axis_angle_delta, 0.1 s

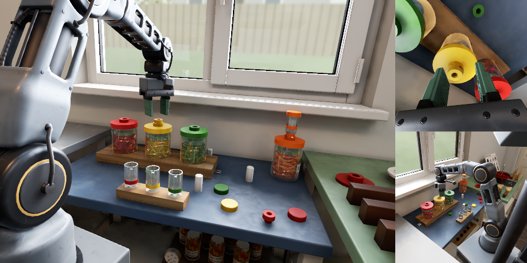R 521 66 190, -1 -1 -100, -88 47 1, 44. Base. Camera -116 -356 338, 88 38 -27, 41 -91 5

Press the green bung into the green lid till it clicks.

position: -1.1 -0.5 -0.2; rotation: 0.00 0.00 -1.00 9.5
base: 0.0 0.0 0.0
